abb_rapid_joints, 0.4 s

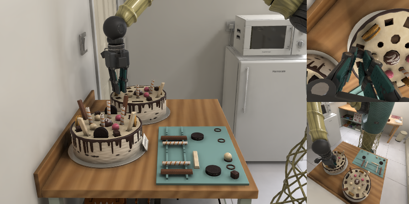R joints 128 35 23 91 128 54 -80, 807 -368 133, -1 0 -100, -97 -25 1, 15. Torso joints 704. Base. Camera 1002 799 512, -26 -90 -35, -96 28 -2
MoveAbsJ [128.1,35.0,23.3,91.3,128.0,53.9,-79.8], vmax, fine, tool0;
g_MoveTo 15.2;
Set_torso [703.8];
Set_base [0.0,0.0,0.0];

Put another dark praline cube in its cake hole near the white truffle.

MoveAbsJ [127.4,34.9,23.1,91.5,127.2,52.5,-79.0], vmax, fine, tool0;
g_MoveTo 12.4;
